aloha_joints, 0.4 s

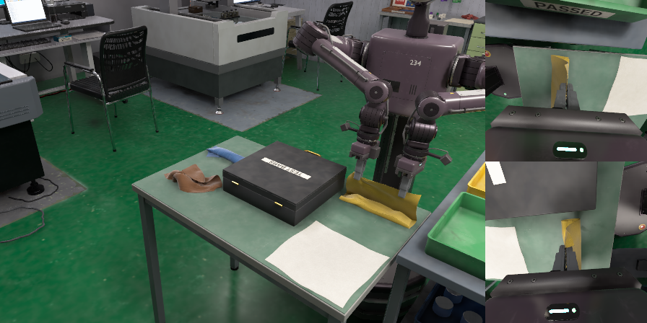R joints 111 11 -116 107 -65 6 103, 432 -11 105, 14 -2 -99, -98 14 -14, 2. L joints 100 41 -106 113 -75 -4 63, 455 141 105, 14 -2 -99, 98 -15 14, 2. Torso joints 666. Base. Camera 1616 320 797, -73 -49 -48, -56 83 1
[1.753, 0.713, -1.853, 1.980, -1.301, -0.064, 1.103, 0.02, 1.943, 0.187, -2.029, 1.866, -1.133, 0.101, 1.791, 0.02, 0.666, 0.000, 0.000, 0.000]

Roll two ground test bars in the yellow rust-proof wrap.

[1.824, 0.567, -1.983, 1.755, -1.255, 0.150, 1.024, 0.00, 1.902, 0.185, -2.058, 1.682, -1.115, 0.265, 1.625, 0.00, 0.664, 0.000, 0.000, 0.000]
